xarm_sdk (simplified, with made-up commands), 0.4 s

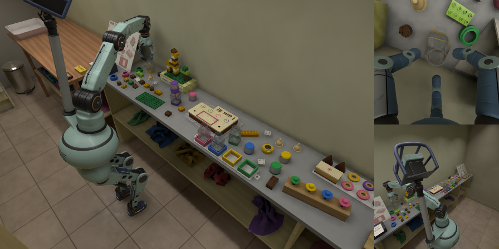R 553 308 136, 0 0 -100, 1 100 0, 61, tips 0 -38 147, 34 19 146, -33 19 147. Base. Camera -312 -1220 1001, 45 59 -67, 76 -64 -5
arm.set_servo_cartesian([553.1, 307.9, 136.4, -180.0, -0.1, 179.4])
arm.set_gripper_position(362)
arm.move_thumb(0.0, -38.3, 146.5)
arm.move_index(33.5, 19.1, 146.2)
arm.move_middle(-33.0, 18.8, 146.7)
base.move(0.0, 0.0, 0.0)

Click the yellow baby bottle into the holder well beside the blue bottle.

arm.set_servo_cartesian([554.9, 308.7, 119.2, -180.0, -0.1, 179.4])
arm.set_gripper_position(288)
arm.move_thumb(0.0, -30.9, 146.5)
arm.move_index(28.3, 16.4, 146.2)
arm.move_middle(-26.5, 15.4, 146.7)
base.move(0.0, -0.2, 0.0)
